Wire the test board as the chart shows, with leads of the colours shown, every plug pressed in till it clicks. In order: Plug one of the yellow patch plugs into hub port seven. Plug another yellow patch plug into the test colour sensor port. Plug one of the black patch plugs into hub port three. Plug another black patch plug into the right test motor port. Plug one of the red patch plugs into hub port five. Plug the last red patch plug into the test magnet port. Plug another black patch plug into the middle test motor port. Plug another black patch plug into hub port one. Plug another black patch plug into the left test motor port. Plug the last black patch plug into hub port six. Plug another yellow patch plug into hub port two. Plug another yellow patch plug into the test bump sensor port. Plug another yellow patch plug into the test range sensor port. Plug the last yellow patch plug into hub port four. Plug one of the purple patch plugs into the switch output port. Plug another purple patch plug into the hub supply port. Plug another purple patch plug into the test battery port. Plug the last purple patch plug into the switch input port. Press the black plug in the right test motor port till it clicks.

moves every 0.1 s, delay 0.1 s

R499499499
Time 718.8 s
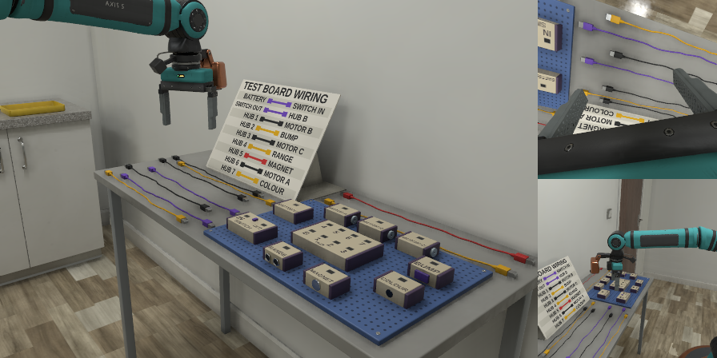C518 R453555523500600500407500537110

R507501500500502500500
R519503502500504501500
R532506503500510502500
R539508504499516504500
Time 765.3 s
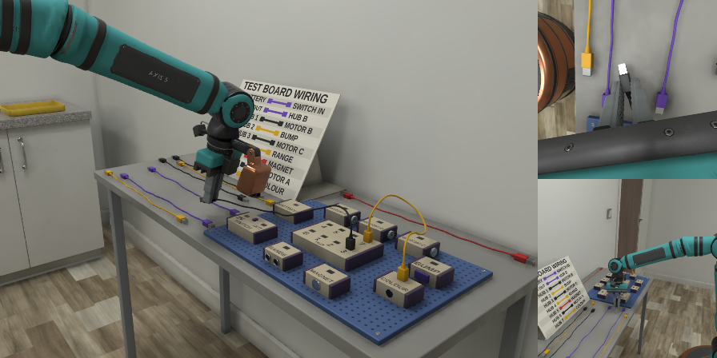C518 R466591511479597508554504584011

R516427491489504487500
R522430488488504485500
R534440483487504484500
R545452479487504484500
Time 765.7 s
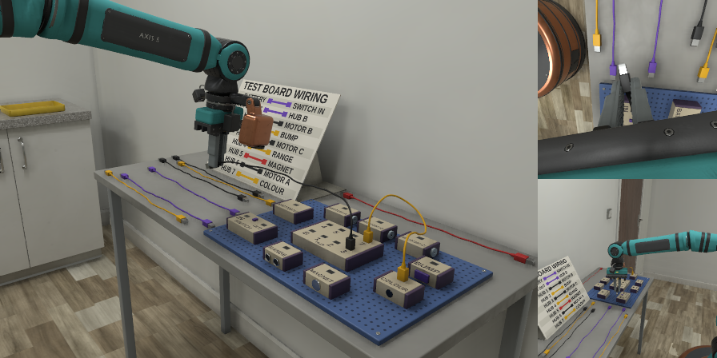C518 R470572509491600499557506582011

R555468475487504484500
R560481472487505484500
R563490471486505484500
R563493471486505484500
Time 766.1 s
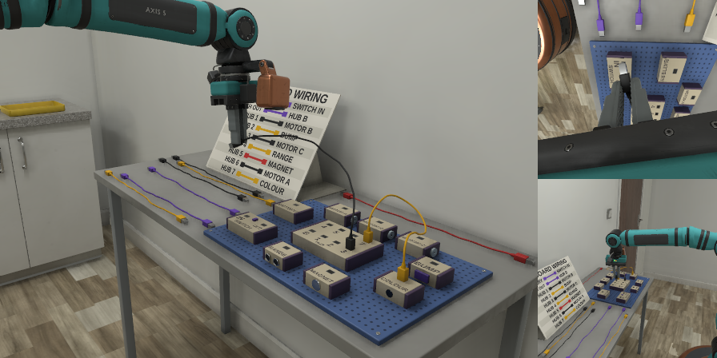C518 R488559501509598483563507577011

R564495471486504484500
R564496471487504484500
R564496471487504484500
R564496471487504484500
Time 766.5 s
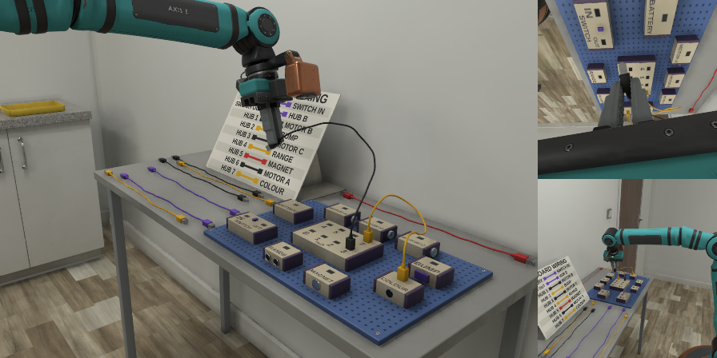C518 R505557493521593471567508574011

R564496471486504483500
R563497472486504483500
R563497471486504483500
R563497472487504484500
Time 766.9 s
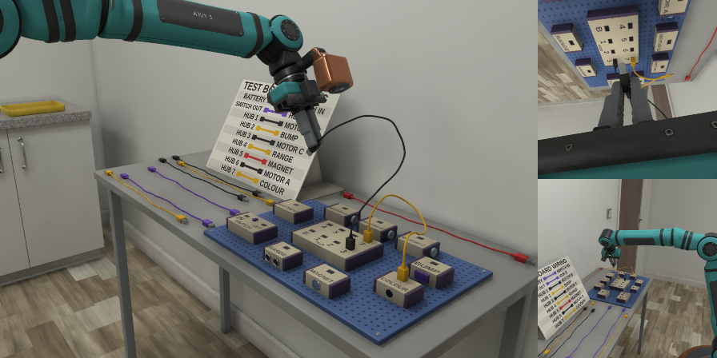C518 R525556484535583457572506569011

R563498472487504484500
R563498472487504484500
R563499472487504485500
R563501472488503486500
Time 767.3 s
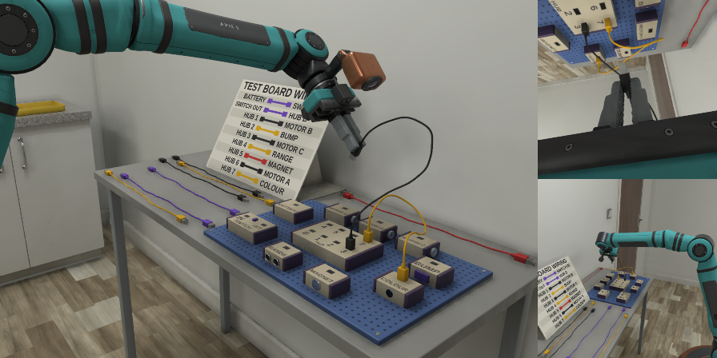C518 R548556474546568443576503565011

R561511473490502489500
R556524475493501492500
R545541479496501495500
R533555485
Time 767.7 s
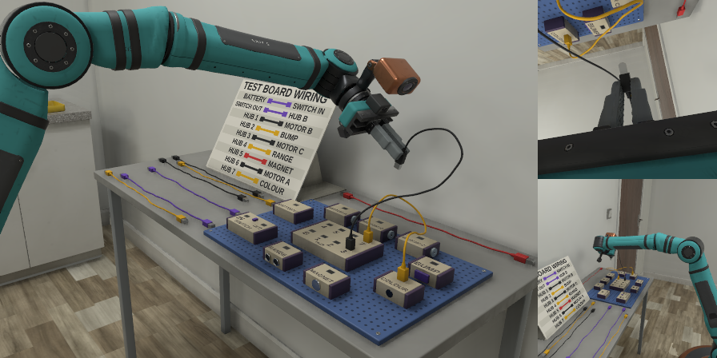C518 R564558467551557435578501562011

R520565490
R512567494
R506559496
R504547497
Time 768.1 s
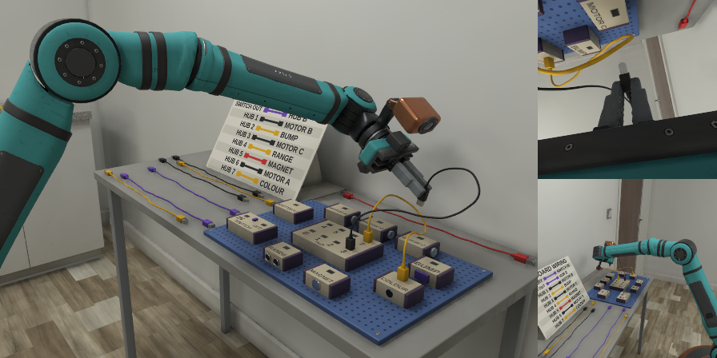C518 R573577463552555434579500562011

R502529498
hold
R499504499
hold
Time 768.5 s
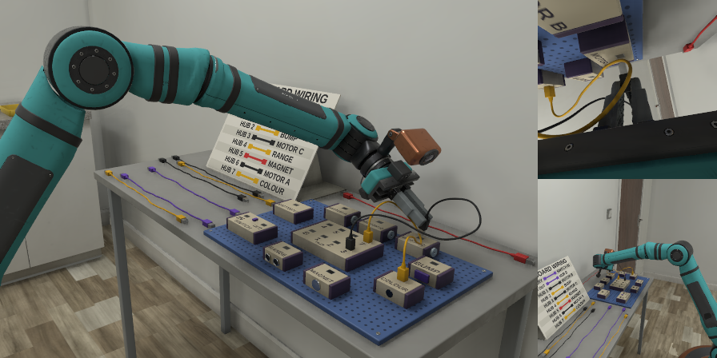C518 R575589462552555434579500562011

hold
hold
R499498500500500500506
R499500500
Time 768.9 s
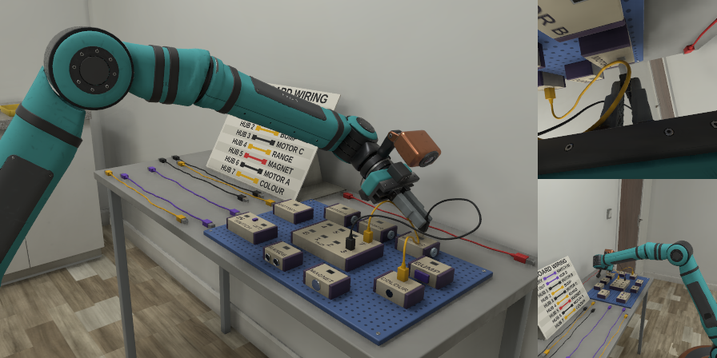C518 R575589462552555434578500562011

R499501500
R499503500
R499503500
R498503500
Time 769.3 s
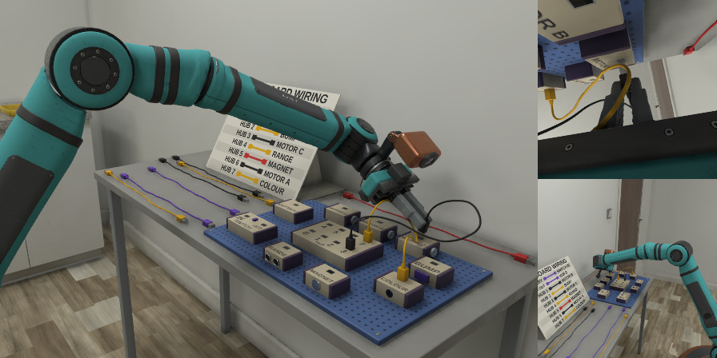C518 R575590462552555434578500562011

R498502500
R496501503
R494502505
hold
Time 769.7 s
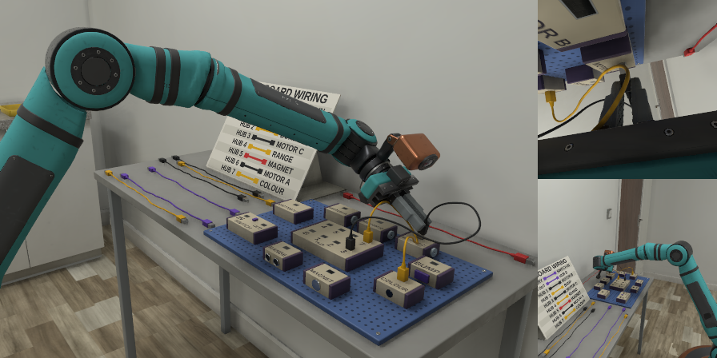C518 R575591462552554434578500562011

R496503503501500501506
R498504501501500501500
R499505500
hold
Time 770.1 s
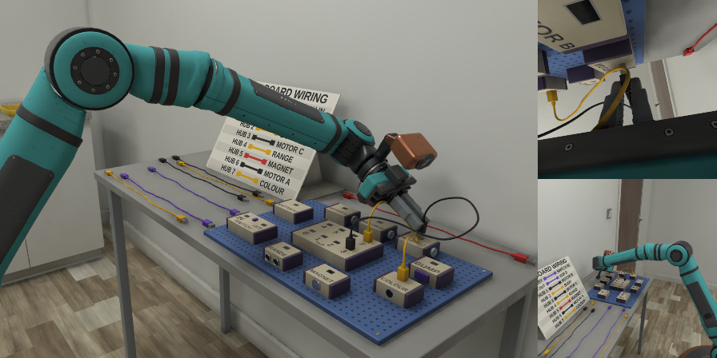C518 R574591463553554434578500562011

hold
R498500501501500501490
R498496500
R499495500
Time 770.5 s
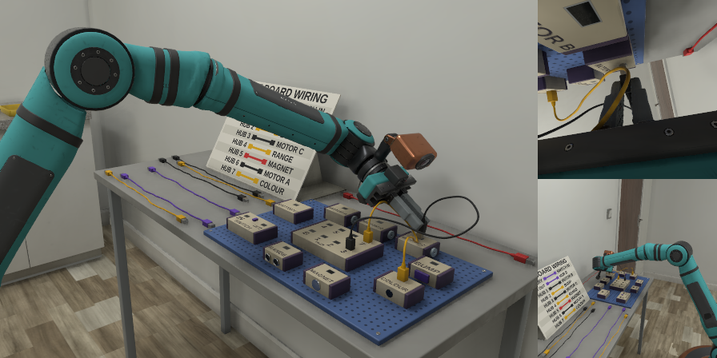C518 R574591463553553434578500562011

R500495498
hold
R500498498
R499500499
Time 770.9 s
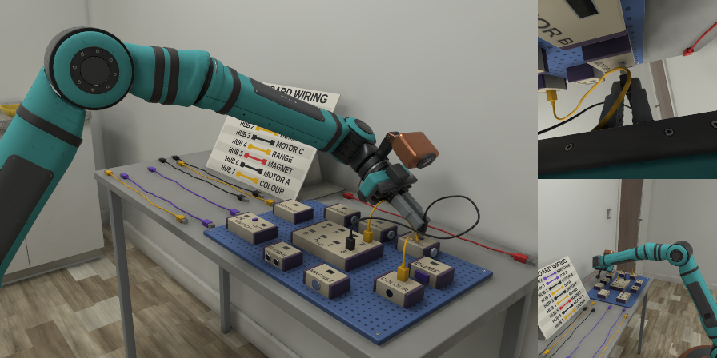C518 R574590463552554434578500562011

R499502500
R499503500
R499504500
hold
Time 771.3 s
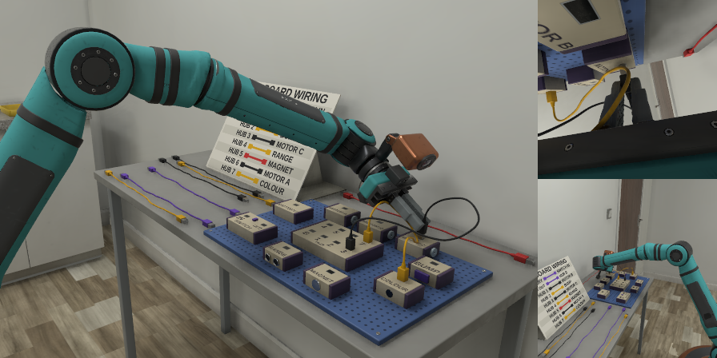C518 R574591463552554434578500562011

hold
R499502500
hold
hold
R499501500501500500508
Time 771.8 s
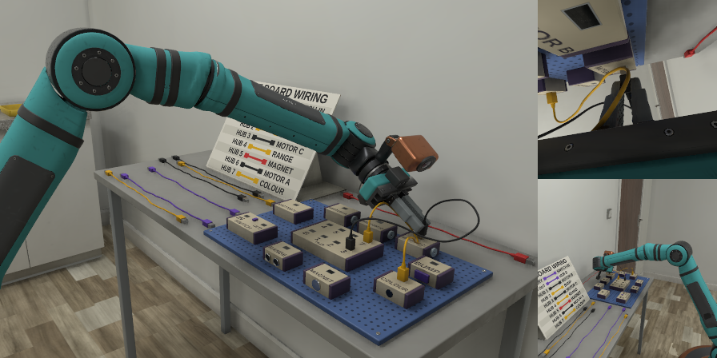C518 R574592463552554434579500562011

hold
R498501501
hold
R498501502
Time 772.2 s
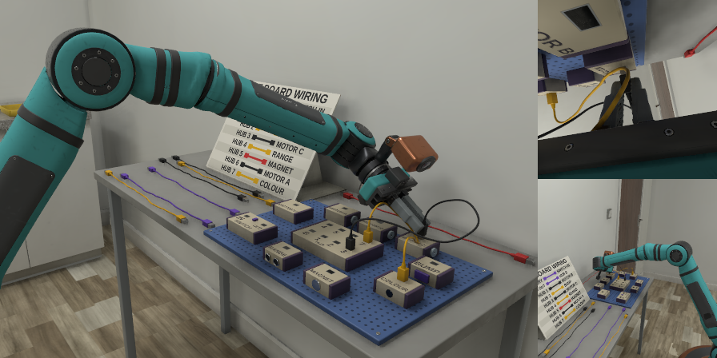C518 R574592463552554434579500562011

hold
R498501501
hold
hold
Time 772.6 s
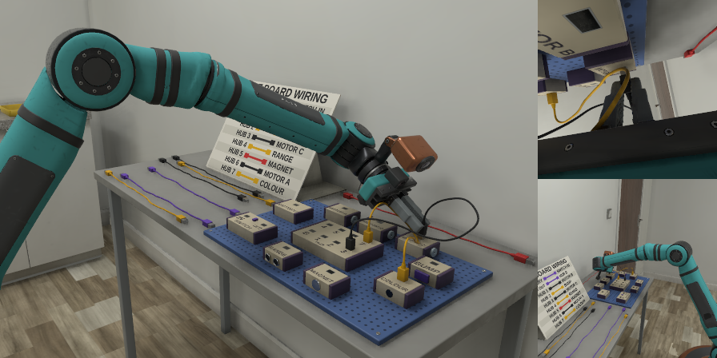C518 R574592463552554434579500562011

R499501500501500501490
R499503500
R499506500
R499509500
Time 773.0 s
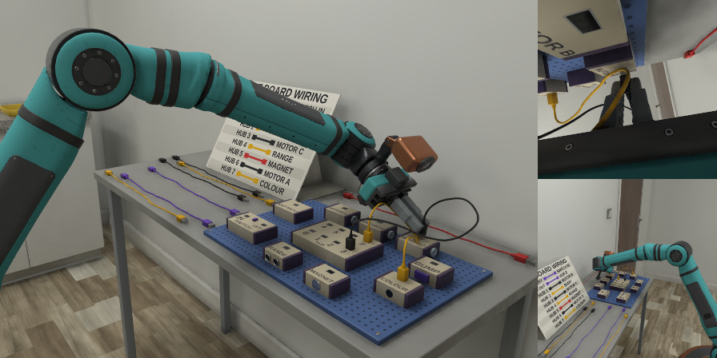C518 R574593463552554434579500562011

R500510499
hold
hold
R499506500
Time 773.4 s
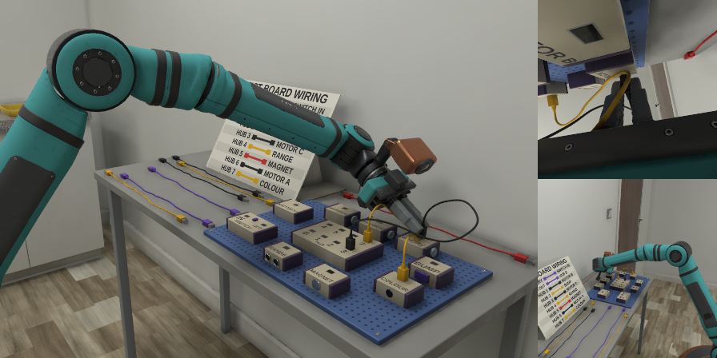C518 R574593463553553434578500562011

R499503500
hold
R499502500
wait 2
R500505499
R500508498
R501509498
hold
R500506499
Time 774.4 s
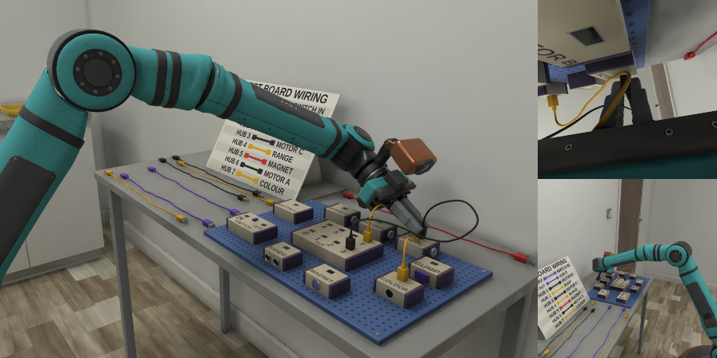C518 R574594463553553434578500562011

R499503500
R499502500
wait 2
R499501500502500501508
R499500500
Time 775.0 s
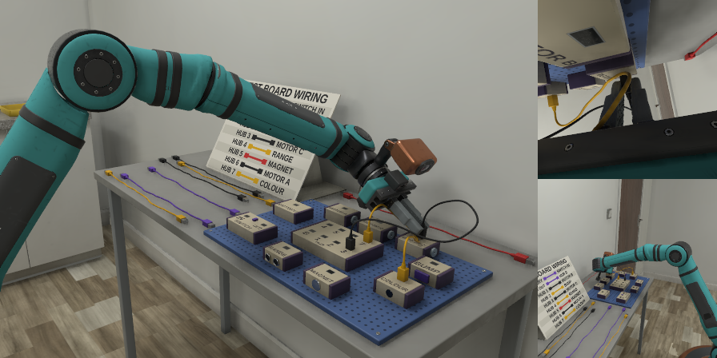C518 R574594463552553433579500562011

hold
hold
R498499501
R497499502
hold
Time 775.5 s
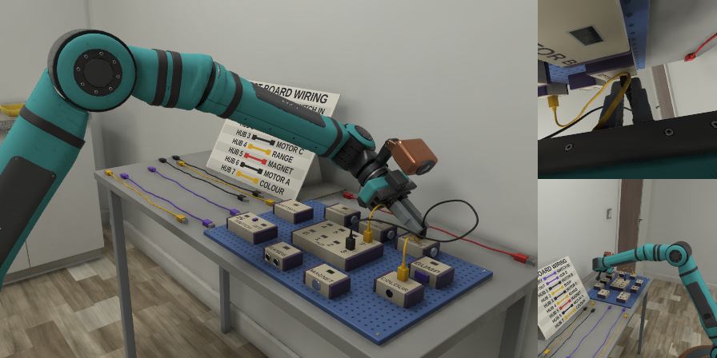C518 R574594463552554434579500562011

hold
hold
R498499501
hold
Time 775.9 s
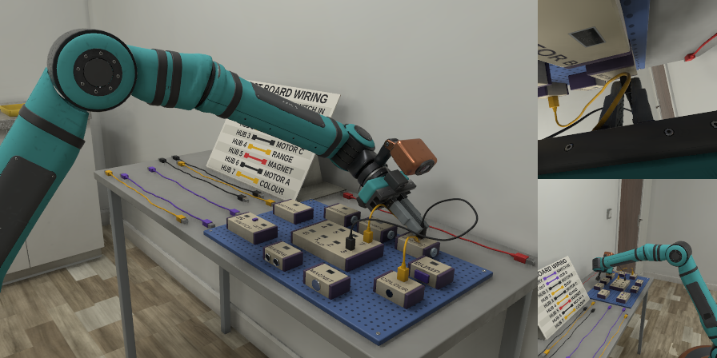C518 R574594463552554434579500562011

hold
R499503500500500500490
R500507499
hold
hold
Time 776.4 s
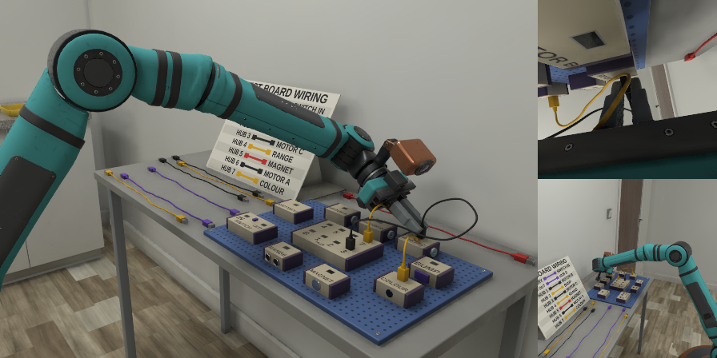C518 R574594463552554434579500562011

R499502500
R499499501
hold
hold
hold
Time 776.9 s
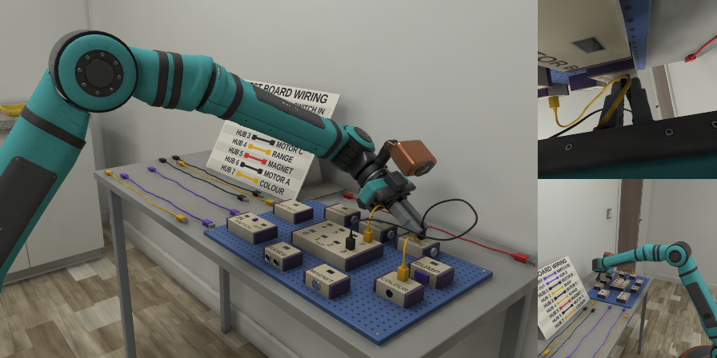C518 R574594463552554433579501562011

R499499500506499504500
R500500499510499507500
R500503498
R501506498506500504500
R501507498
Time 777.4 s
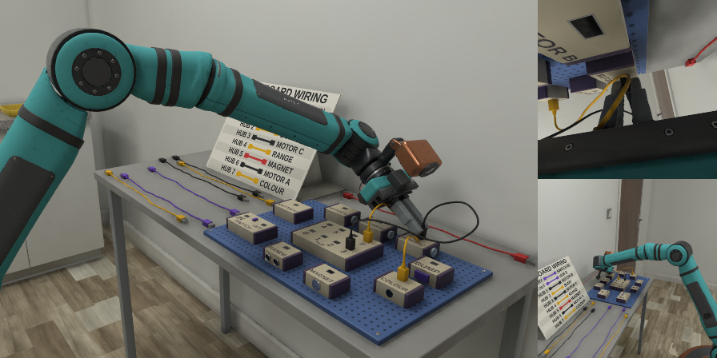C518 R574594463549561438578500562011

R500506499
R500504500
R499501501
R499500501
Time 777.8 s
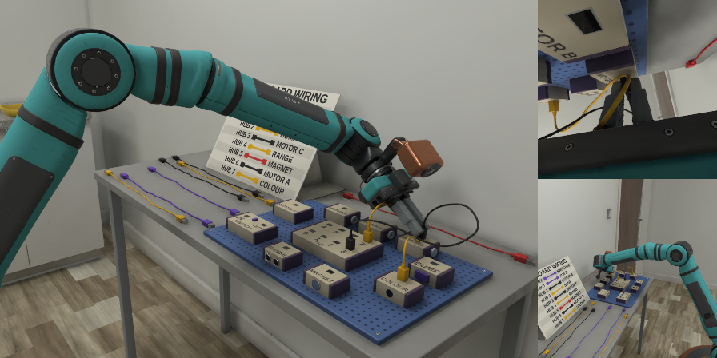C518 R574594463549562438579500562011

hold
hold
R499500500502499500511
hold
hold
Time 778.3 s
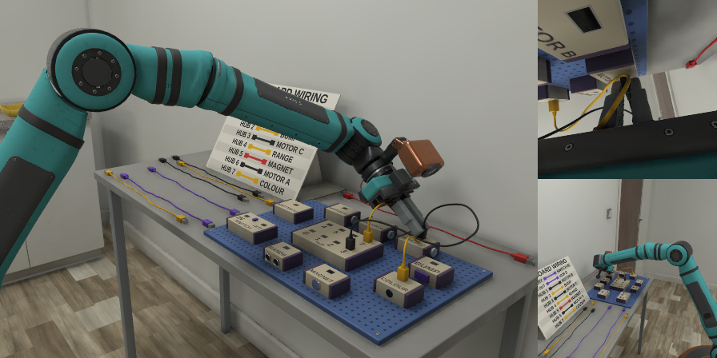C518 R574594463548562438579500562011

hold
hold
hold
R498497500
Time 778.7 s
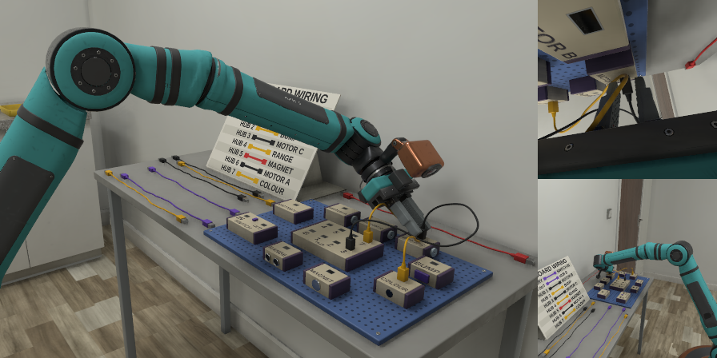C518 R574595463549562439578500562022

R493488505
R489477511
R488458513
R490442510
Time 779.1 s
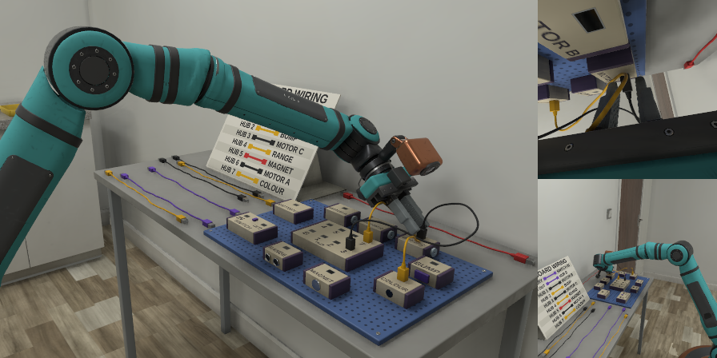C518 R573593465549563439578500562022

R493430506
R495426505
R495426507
R494429513501501501500
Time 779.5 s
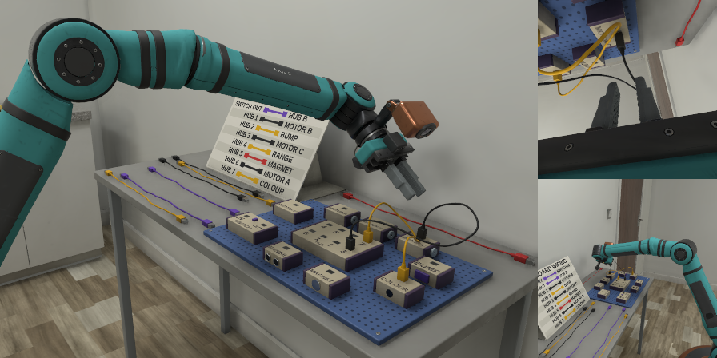C518 R571574468549563440578500562022

R490445528506501503500
R487464544511501506500
R485482556517501509500
R484492560521501511503
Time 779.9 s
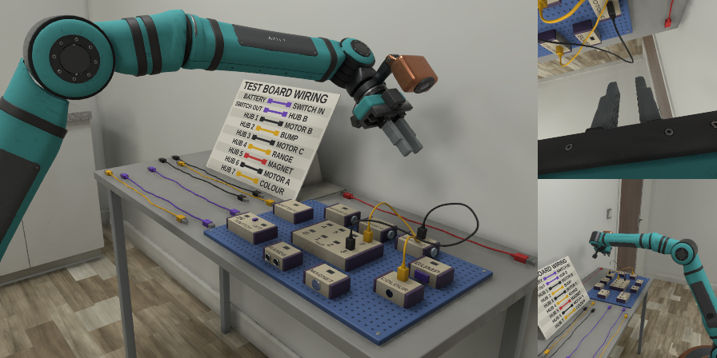C518 R568556475546567442579499562022

R484496560523501512500
R484498559524501512500
R483498559524501512500
R483498559524501512500
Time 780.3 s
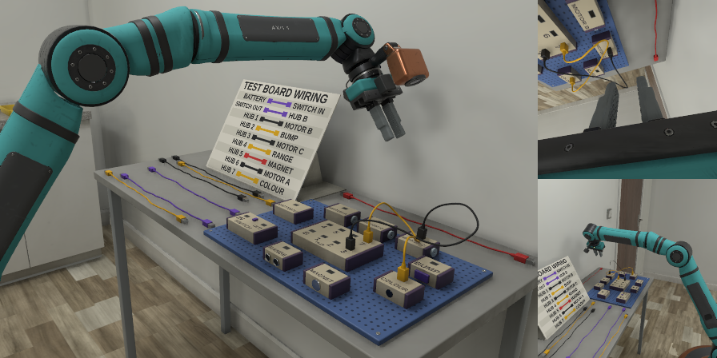C518 R564554493537583459580494560025

R483499559524501513500
R484500559524501513500
R484505558524501513500
R485510557524501513500
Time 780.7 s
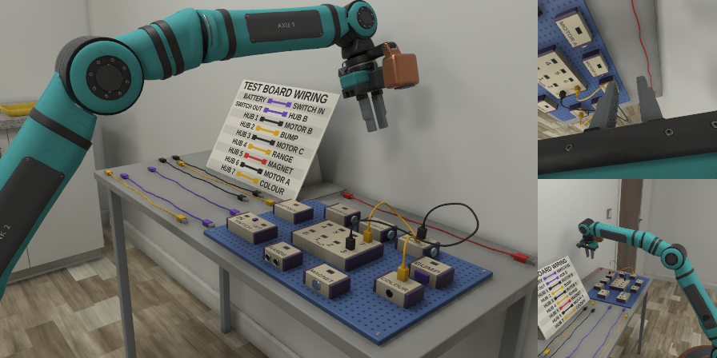C518 R559554512525595482582490557025

R485519553525501513500
R487529548525501513500
R489539540525501512500
R491547532524501512500
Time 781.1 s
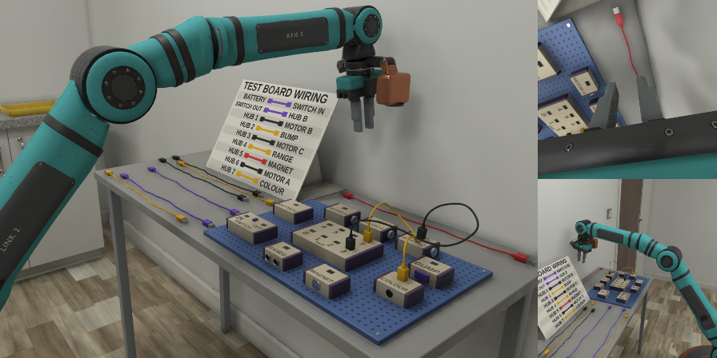C518 R555559530511599507584487553025

R493553524524502512500
R494556518524502513500
R495560515523502512500
R496561513520501510500
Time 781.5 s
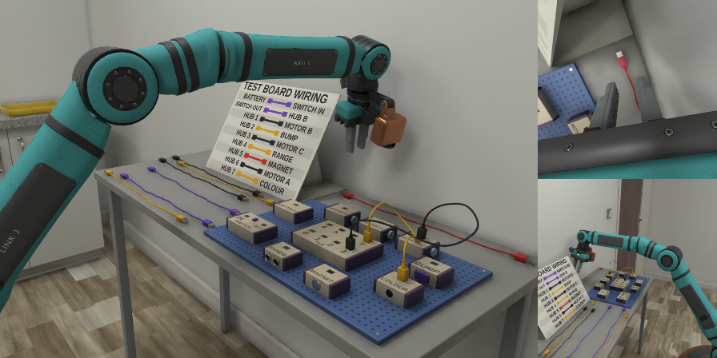C518 R553575539499595531586485549025

R496556511515501507500
R496547509
R497530505
hold
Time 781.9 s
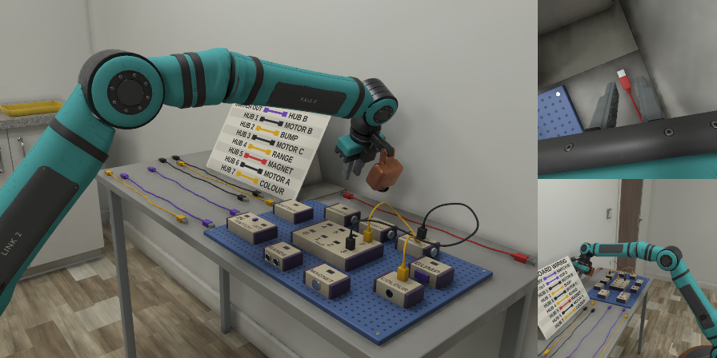C518 R552593543490587548588485545025

hold
hold
hold
R499510499499495500500
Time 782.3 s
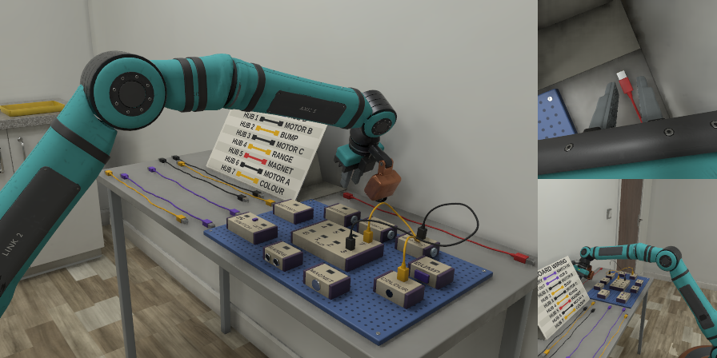C518 R551597544490587549588484545025

R500520499499491499500
R500525499499491499500
R500521499
hold
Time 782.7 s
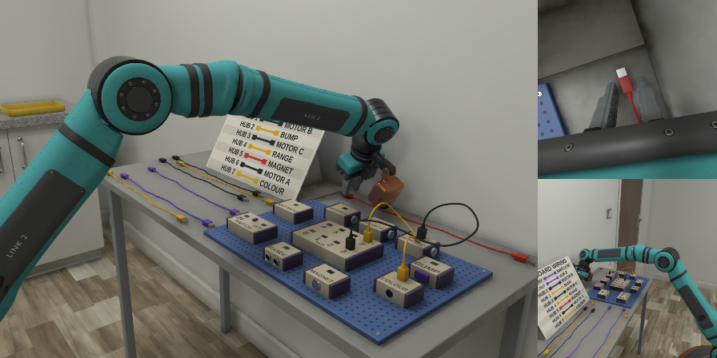C518 R552603544487587547584484551025

hold
hold
R499499499500500500475
hold
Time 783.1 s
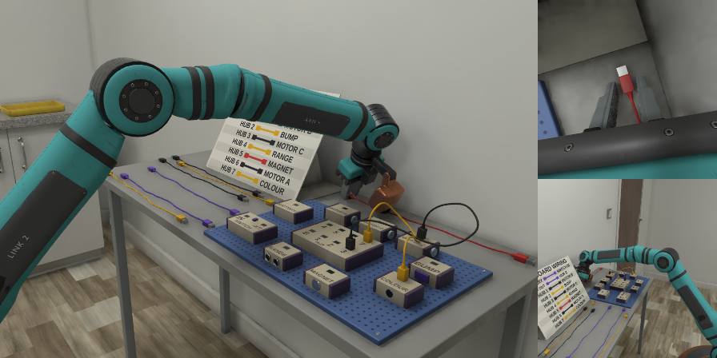C518 R552605544487587547584484552025

hold
hold
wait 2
R499488499
R499475498499498499500
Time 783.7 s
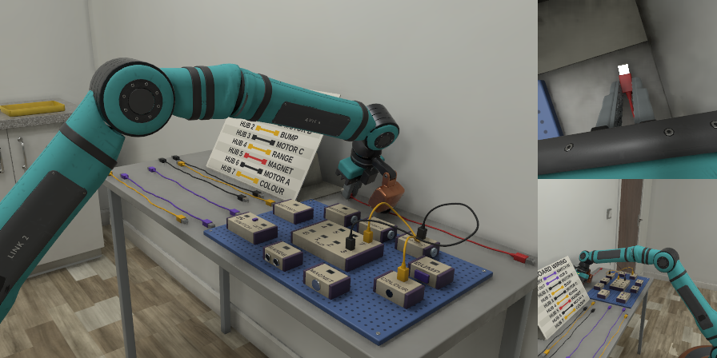C518 R552605544487587547584484552014

R499460494499493496500
R499452491498487492500
R500454489498483489500
R500460489498480487500
